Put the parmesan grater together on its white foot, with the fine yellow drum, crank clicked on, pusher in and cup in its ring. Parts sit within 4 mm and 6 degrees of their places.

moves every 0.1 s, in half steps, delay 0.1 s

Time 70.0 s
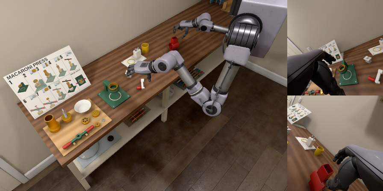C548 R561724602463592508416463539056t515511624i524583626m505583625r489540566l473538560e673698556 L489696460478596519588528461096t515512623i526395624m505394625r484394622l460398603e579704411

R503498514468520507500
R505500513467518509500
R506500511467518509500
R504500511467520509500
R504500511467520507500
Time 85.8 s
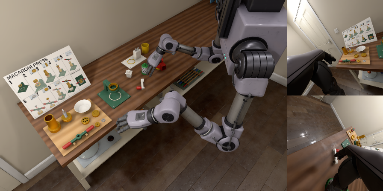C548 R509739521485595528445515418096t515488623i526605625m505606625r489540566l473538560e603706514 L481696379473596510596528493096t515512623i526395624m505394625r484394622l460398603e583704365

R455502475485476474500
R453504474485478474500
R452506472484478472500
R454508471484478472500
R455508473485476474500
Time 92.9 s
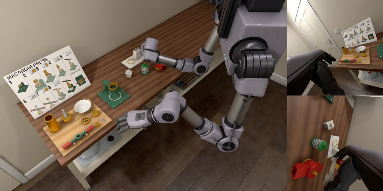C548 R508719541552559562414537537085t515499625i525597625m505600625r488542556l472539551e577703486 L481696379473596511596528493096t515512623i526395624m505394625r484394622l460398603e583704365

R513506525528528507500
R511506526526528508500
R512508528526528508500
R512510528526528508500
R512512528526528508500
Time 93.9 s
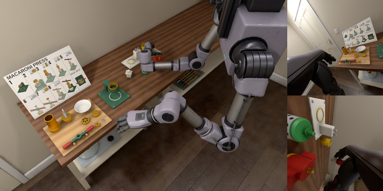C548 R515724555574540554443496582085t515498625i525597625m505600625r488543555l472540551e573702497 L481696379473596511596528493096t515512623i526395624m505394625r484394622l460398603e583704365

R505536513512514504500
R502542506
R501530502501502502500
hold
hold
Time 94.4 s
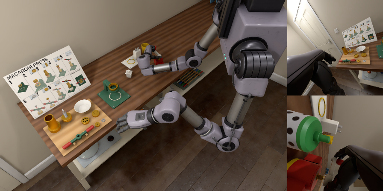C548 R517732557578538550450489586085t515498625i525597625m505600625r488543555l472540551e569701500 L481696379473596511596528493096t515512623i526395624m505394625r484394622l460398603e583704365

hold
R498502501501500497500
R497506503502500493500
R495508504503502490500
R497510503
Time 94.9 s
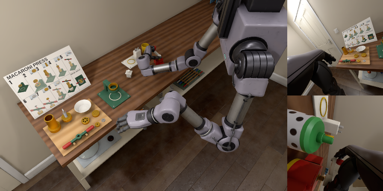C548 R516733558579535550450489586085t515498625i525597625m505600625r488543555l472540551e568701500 L481696379473596511596528493096t515512623i526395624m505394625r484394622l460398603e583704365

R498510501
R500512500
R502512499
R500500500
R502498499t512553491i498472501m499472498
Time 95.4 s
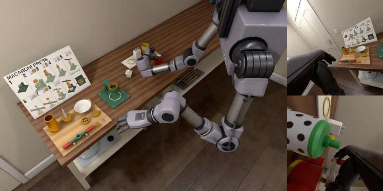C548 R516735558580533550451490586085t510499624i525597625m505600625r488543555l472540551e566700500 L481696379473596511596528493096t515512623i526395624m505394625r484394622l460398603e583704365

hold
hold
R502502499
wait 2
R502500499
R502498499
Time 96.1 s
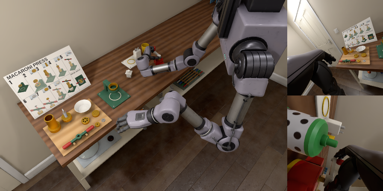C548 R516734558580533550451490586085t514498624i525597626m505600625r488543555l472540551e566700500 L481696379473596511596528493096t515512623i526395624m505394625r484394622l460398603e583704365

R502498499
Rm499473498
hold
R500500500
hold
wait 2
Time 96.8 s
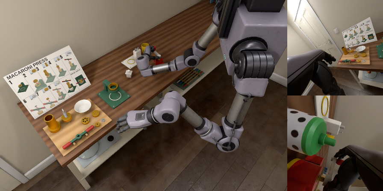C548 R516733558580533550451490586085t517498625i525597626m505600625r488543555l472540551e566700500 L481696379473596511596528493096t515512623i526395624m505394625r484394622l460398603e583704365

R502500499
R504498499498500501500
hold
R502504499t503554491m499474498
R500510500
R500512500
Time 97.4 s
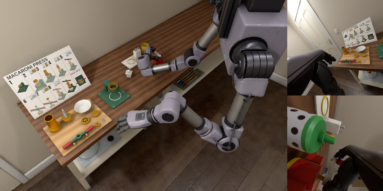C548 R516733558580534549451491586085t518498625i525597626m505599625r488543555l472540551e567700500 L481696379473596511596528493096t515512623i526395624m505394625r484394622l460398603e583704365

R500510500
R500510500
R500510500
R500510500t502553491i498471500m499474498
hold
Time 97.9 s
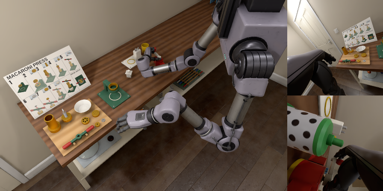C548 R516736558580534549451491586085t517498625i525597626m505600625r488543555l472540551e566700500 L481696379473596511596528493096t515512623i526395624m505394625r484394622l460398603e583704365

R500504500
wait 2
Rt504550494i498474501m499476499
Rt502522501i499489502m500489501
Rt501500500i500501500m500500501
Rt501500500m500501500
Rt500500501
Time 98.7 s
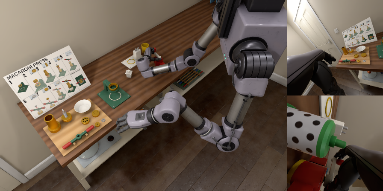C548 R516737558580534550451490586087t515497624i525598626m505601625r488543555l472540551e566700500 L481696379473596511596528493096t515512623i526395624m505394625r484394622l460398603e583704365

Rt500500501i500500501m500500499
Rt500499500i500501500m500502500
Rt500495499i500505499m500506500r500499502l500499501
Rt500493498i501507498r500499505l500499504
Ri500505499m500502500r500499505l501498505
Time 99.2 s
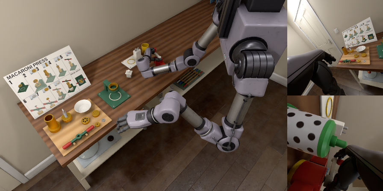C548 R516737558580534549451491586094t515493624i526601625m505604625r488543556l472540551e566700500 L481696379473596511596528493096t515512623i526395624m505394625r484394622l460398603e583704365

Ri500501500r500499505l500498506
Rr500499505
Rr500499504
Rr500499503l500500501
Rl500500501
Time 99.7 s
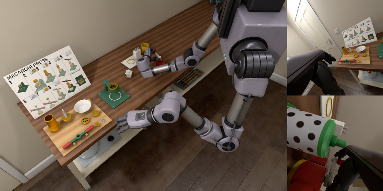C548 R516737558580534549451491586096t514488623i526606624m505606625r489541564l473538558e566700500 L481696379473596511596528493096t515512623i526395624m505394625r484394622l460398603e583704365

hold
Rt501500500
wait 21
R481490488
R462478477t500508502i500496501m500498500
R456462471495494504500t500511502i499492501m500494500
R469458477489488506500t500513501i499490501m500491500
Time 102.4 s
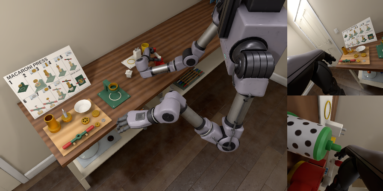C548 R513735556580534550451490586096t515490623i526604625m505606625r489540566l473538559e563698499 L481696379473596511596528493096t515512623i526395624m505394625r484394622l460398603e583704365

R493468486484482508500t500512500i499490500m500490500
R506482494482478508500t500511500i499491500m500490500
R516490497480474509500t500510500i499490500m500490500
R516490499480474509500t500510500i499490500m500489500
R515490499480476509500t499511500i499490500m500489500
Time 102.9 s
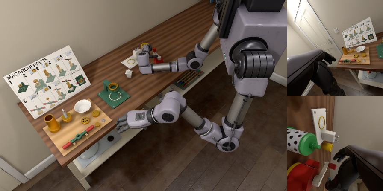C548 R510729552568547556437498578065t516509624i524588626m505590625r489540566l473538559e571702495 L481696379473596511596528493096t515512623i526395624m505394625r484394622l460398603e583704364

R515490499480476509500t499511500i499490500m500489500
R515490499478476510500t500509500i499490500m500489500
R516490499478474510500t500509500i499489500m500489500
R515490501478476510500t500510500i499489500m500490500
R515492501480476509500t500510500i499489500m500490500
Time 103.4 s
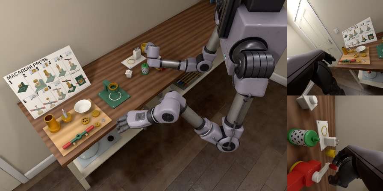C548 R513727552551563559422505562032t515524625i523571626m505572625r489540566l473538559e585706494 L481696379473596511596528493096t515512623i526395624m505394625r484394622l460398603e583704364

R515492501480476509500t500504500i499494500m500493500
R515492499478476510500t500503500i500496500m500495500
R515492501478476510500t500502499i500497499m500499500
R513492502479476512500t501510497i499494498m500496498r500500499l500500499
R515492501479476512500t500501500i500499500m500498500r500500501l500500501
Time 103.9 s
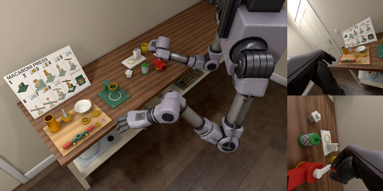C548 R516725552532578554410508542012t515534624i522560626m505562625r489540566l473538559e597707499 L481696379473596511596528493096t515512623i526395624m505394625r484394622l460398603e583704364

R515492501478474510500t500504499i500498499m500498499r500500499l500500499
R516494503478474510500t501508497i500496498m500496498r500500497l500500498
R514494504478476510500t500497501i500502501m500500501r500500501l500500501
R516494503478476510500r500500502l500500501
R513496502480476509500i500504501
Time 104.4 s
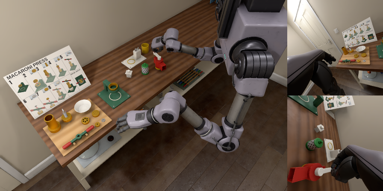C548 R519724552513589544402505519000t516541622i521556624m505558624r489540564l473538558e612705515 L481696379473596511596528493096t515512623i526395624m505394625r484394622l460398603e583704364

R513506502482480508500
R511516502484484508500
R506530500489490504500
R503536501
R499528498
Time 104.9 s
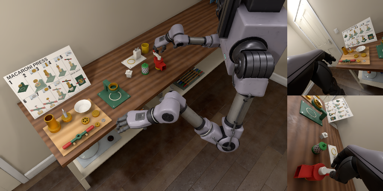C548 R522726552501595532400500502010t515535624i522560625m505559625r489540566l473538559e625694537 L481696379473596511596528493096t515512623i526395624m505394625r484394622l460398603e583704364

hold
hold
hold
hold
R500504500t500504500i500497500m500496500
R500508500498498501500t500505500i500496500m500495500
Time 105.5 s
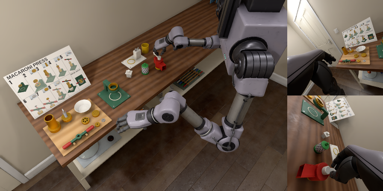C548 R522730552501595531400500502010t515535624i522560625m505559625r489540566l473538559e626695535 L481696379473596511596528493096t515512623i526395624m505394625r484394622l460398603e583704365

R500512500t500505500i500496500m500494500
R500512500t500505500i500496500m500494500
R500514500t500504500i500495500
R500516500i500497500m500499499
R500516500t501513496i500495498m500494497r500500499l500500499
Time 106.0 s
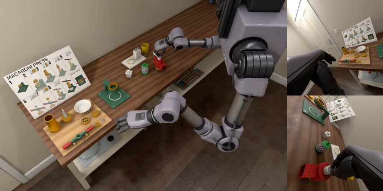C548 R522733552500595530400500501000t515541625i521553625m505551626r489540566l473538559e626695534 L481696379473596511596528493096t515512623i526395624m505394625r484394622l460398603e583704365

R504522501t501507498i500499500m500497499r500500497l500500497
R506526500t501506498i500501500
R506528500r500500497l500500498
R509530501t502513495i500498499m500496497r500500497l500501498
R509530501t505531485i499489495m500487492r500501498
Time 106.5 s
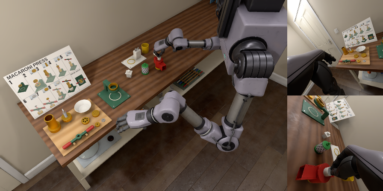C548 R520733552499595531400498501000t514541625i521550624m505550625r489540563l473538556e626696533 L481696379473596511596528493096t515512623i526395624m505394625r484394622l460398603e583704365

R509532501t508545471i498481490m500480486r500501498l500501498
Rt509546470i498481490r500500497l500501498
Rr500501497l500501498
Rt510544471r500501497l500501498
Rt509542473i499484492m500482488l500501498
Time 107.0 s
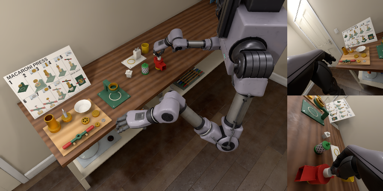C548 R520734552498595531400498501000t513544624i520547623m505547624r488541559l472539553e625696532 L480696379473596511596528493096t515512623i526395624m505394625r484394622l460398603e583704365

Rt509541473m500483488r500501498
Rt509540475i499485492m500483489r500501499
Rt508539476i499486492m500484489
R515522501t508537479i499488494m500486491
R513498502t504515493i500505501m500503499r500499503l500499502
R503474509500500494500t502478502i502525505m500531504r500499505l501497506
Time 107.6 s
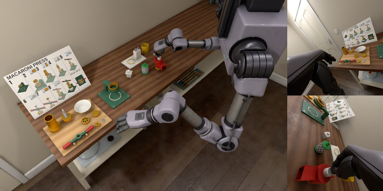C548 R520733552499595530400498501000t513544624i521549623m505548624r488543556l472540551e626696533 L480696379473596511596528493096t515512623i526395624m505394625r484394622l460398603e583704365

R479454531500496494500t501457501i504543502m500543502r500498509l500499506
R453446554500494494500t501455501m500534501r500498507l500499505
R443464573500494494500m500519498l500500503
R443484581498496494500l500499502
R447502586497498497500t500498500i500501499m500503499
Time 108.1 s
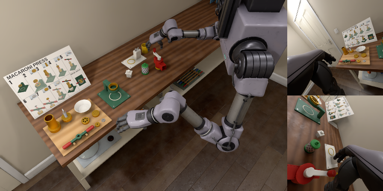C548 R512724563503595530400504497077t515501624i525593626m505593626r489540566l473538559e617688550 L481696379473596511596528493096t515512623i526395624m505394625r484394622l460398603e583704364

R451514591496500499500
R457528589496502501500
R460538588496504501500
R467546583497506503500
R475552576498506505500
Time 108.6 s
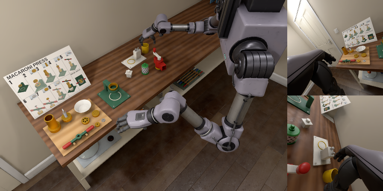C548 R501730586505597526400505499079t515500625i525593625m505594625r489540566l473537560e603683558 L481696379473596511596528493096t515512623i526395624m505394625r484394622l460398603e583704365

R483558561499504504500
R488558544499504504500
R492554526
R498542513
R501526504
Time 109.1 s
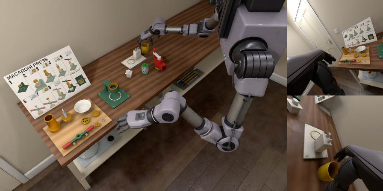C548 R497743599503597524400502502079t515500625i525593625m505594625r489540566l473537560e593686555 L481696379473596511596528493096t515512623i526395624m505394625r484394622l460398603e583704365

hold
R500502500
hold
hold
R492494501
R486490503499500503500
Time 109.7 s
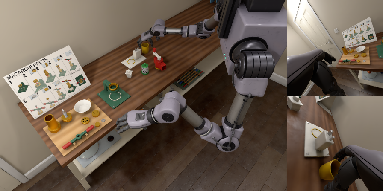C548 R497745599502597524400502502079t515500625i525593625m505594625r489540566l473537560e592687553 L481696379473596511596528493096t515512623i526395624m505394625r484394622l460398603e583704365

R489504504
R496524506501500502500t500501500i500498500m500498500
R499532504i500499500m500499500
R499526504t500504500i500497500m500497500l500500499
R501516504t499500500m500498500l500500499
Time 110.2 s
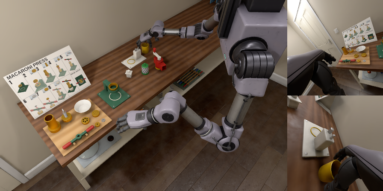C548 R495749601501597524400500502077t516501625i525592625m505593625r489540566l473537560e589687552 L481696379473596511596528493096t515512623i526395624m505394625r484394622l460398603e583704365

Rt499500500i500499500m500499500l500501500
Rt500505500i500497500m500497500r500500499
Rt500501500i500498500m500498500r500500501l500500501
Rt500503500i500495500m500496500r500500501
Rt500504500i499493500m500493500
Rt500508500i499490500m500491500
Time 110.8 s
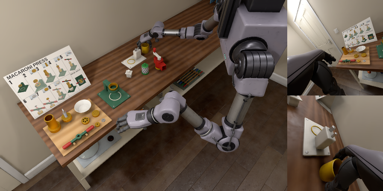C548 R495750601501597524400500502067t515505625i524586625m505588625r489540566l473538560e588688551 L481696379473596511596528493096t515512623i526395624m505394625r484394622l460398603e583704365

Rt500510500i499490500m500490500
Rt500510500i499490500m500489500
Rt500498500i500501500m500489500
Rt501504500i500499500m500500499r500500499l500500499
Rt501512499i500497500m500500499r500500497l500500497
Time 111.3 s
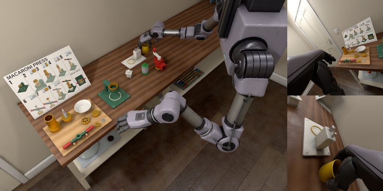C548 R495750601501597524400500502052t515509625i523577625m505575626r489540567l473538560e588688551 L481696379473596511596528493096t515512623i526395624m505394625r484394622l460398603e583704365

Rt501519498i499493499m500498498
Rt500514499m500495499r500500497l500500497
Rt501515498i499490498m500491498r500500497
Rr500500497l500500498
Rr500500497l500500498
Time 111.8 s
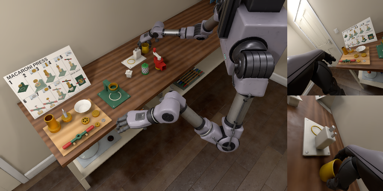C548 R495750601501597524400500502050t515512625i523577625m505578625r489540562l473538556e588688551 L481696379473596511596528493096t515512623i526395624m505394625r484394622l460398603e583704365

Ri499491499r500500497l500500498
R500496500
R500476500m500493499r500501498l500501498
R501458504
R512464515498500501500
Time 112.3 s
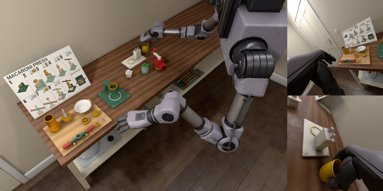C548 R495747601501597524400500502050t515512624i523577625m505577625r488541558l473538553e589687552 L481696379473596511596528493096t515512623i526395624m505394625r484394622l460398603e583704365

R521488524r500501499l500501499
R520512521
R510526511
R503522501t502516498r500501499l500501499
hold
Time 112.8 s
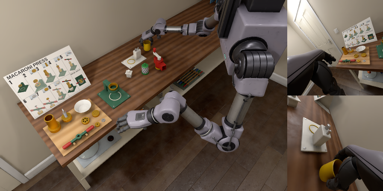C548 R499747605501597523400500502050t515512624i523577625m505577625r488542557l472540552e592685556 L481696379473596511596528493096t515512623i526395624m505394625r484394622l460398603e583704364

hold
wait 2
R500502500
R500506500
R500510500503500501500
R500510500
